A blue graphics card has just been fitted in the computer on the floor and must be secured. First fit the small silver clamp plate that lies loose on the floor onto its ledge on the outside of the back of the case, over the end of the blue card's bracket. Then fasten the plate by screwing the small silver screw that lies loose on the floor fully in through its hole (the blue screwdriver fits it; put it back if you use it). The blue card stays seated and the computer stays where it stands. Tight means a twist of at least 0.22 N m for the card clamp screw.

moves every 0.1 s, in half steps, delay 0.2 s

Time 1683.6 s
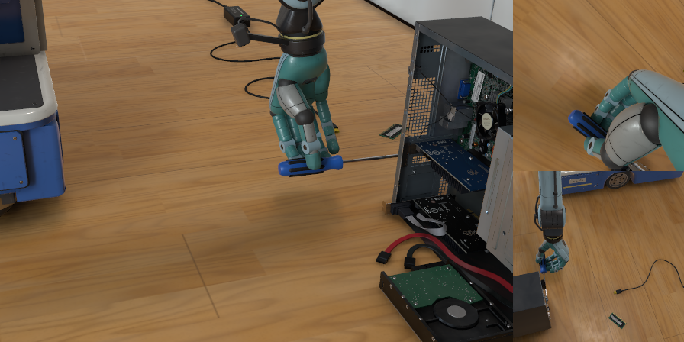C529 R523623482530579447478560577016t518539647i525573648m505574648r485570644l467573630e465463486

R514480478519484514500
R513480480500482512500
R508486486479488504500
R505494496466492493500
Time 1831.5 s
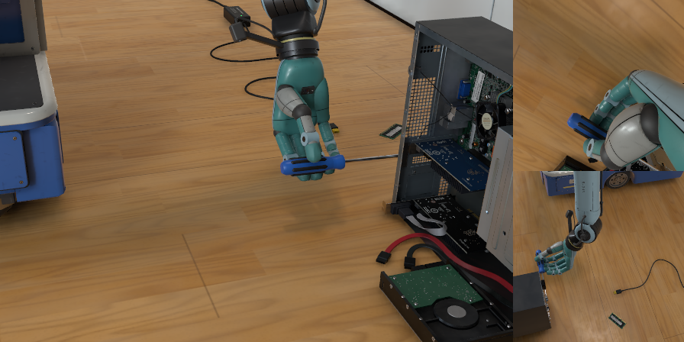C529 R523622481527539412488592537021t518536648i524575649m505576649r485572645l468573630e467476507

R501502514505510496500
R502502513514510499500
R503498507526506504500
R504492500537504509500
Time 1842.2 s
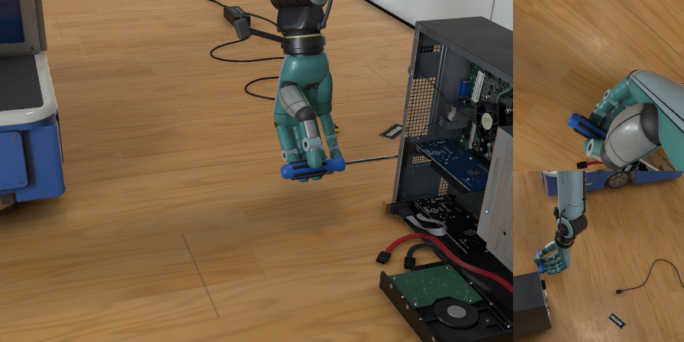C529 R523622480525558422484582555021t518536648i526575649m505576649r486572645l468573630e468468499

hold
hold
R501504506501504494500
R499510509505506491500
R500508507515506495500
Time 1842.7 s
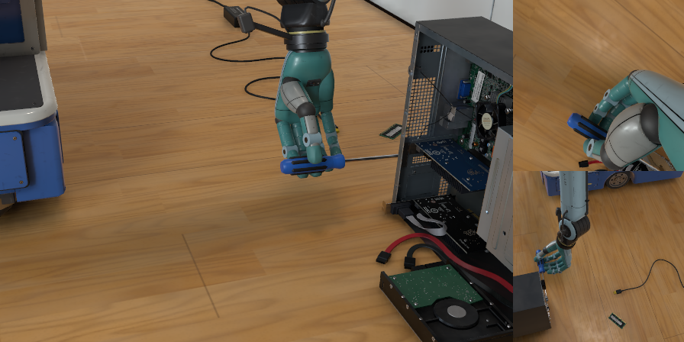C529 R523621481523557421483582555021t518536648i526575649m505576649r486572645l468573630e468468499

R501502503527504502500
R502496497537502509500
R504490493540500511500
R505482496529502513500
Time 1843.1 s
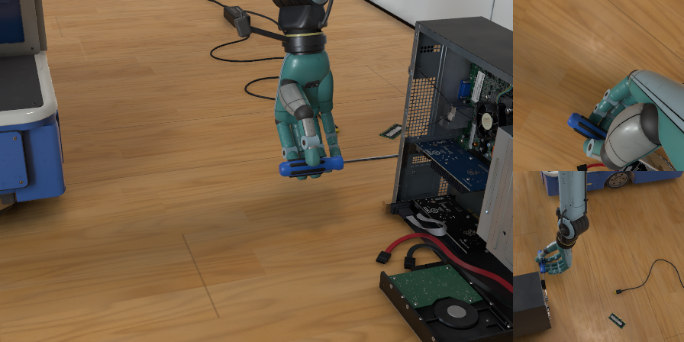C529 R523623482522563426486578561021t518537648i526575649m505576649r486572645l468573630e470465496

R506476499513502517500
R503480502493502512500
R502490504476502504500
R501500506463500496500
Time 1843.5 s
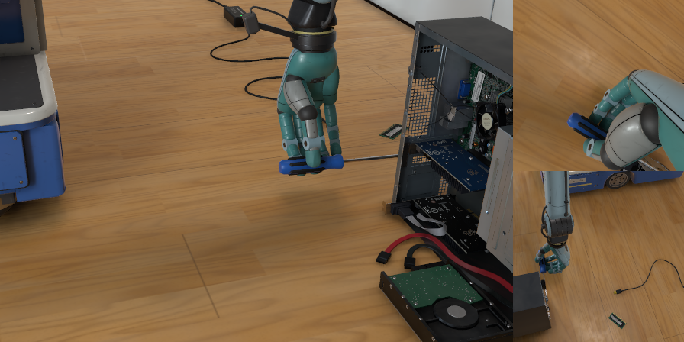C529 R523621482517574435481567572021t518537648i526575649m505576649r486572645l468573630e475461492

R501504506459500491500
R501508498468494487500t501520494i498488496m501493497r500497499
R502508492482492487500
R502506492
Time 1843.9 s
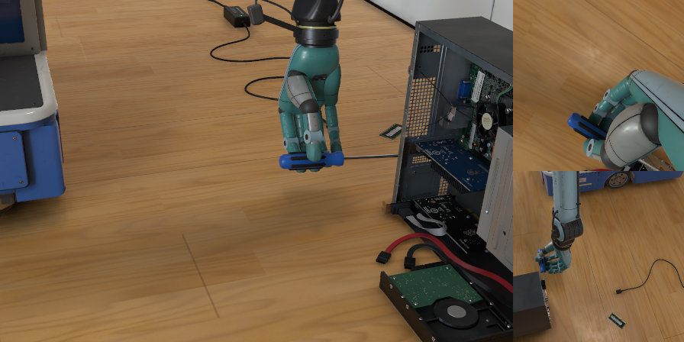C529 R523620482517562423481578559021t518536648i526575649m505576649r486572645l468573630e472466499

R502504497499494494500
hold
hold
R502498501
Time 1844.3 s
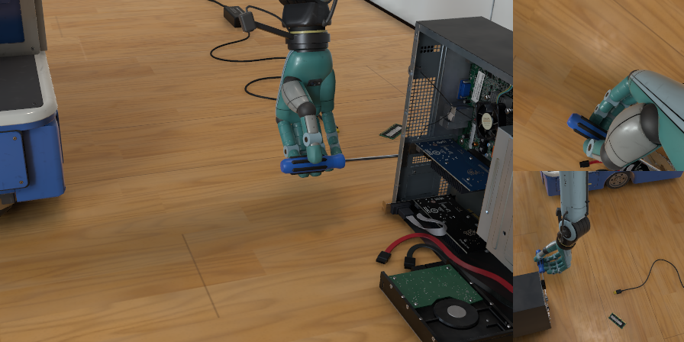C529 R523621481523557421483582555021t518536648i524575649m506575649r486572645l468573630e470467500

hold
hold
R502492504498504503500
R502488508500506507500
R502486508512508512500
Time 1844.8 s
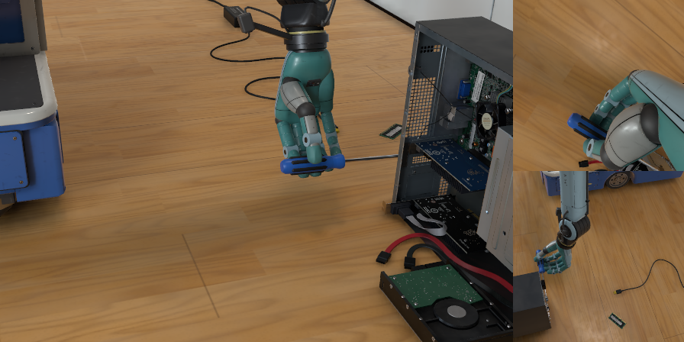C529 R523621481523557421483582555021t518536648i524575649m506575649r486572645l468573630e470467500

R502488504525506513500
R503490499537504513500
R504492493540502511500
R504504486533494499500
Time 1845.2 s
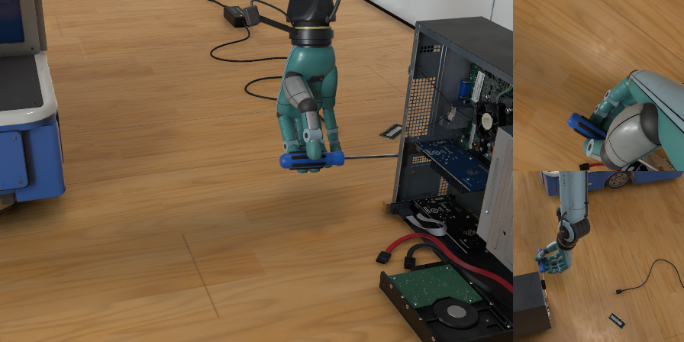C529 R523620482517563424480577560021t518536648i524575649m506575649r486572645l468573630e473464497

R504516479522488488500
R502522482502488482500
R501516491483492482500
R500510500467498485500
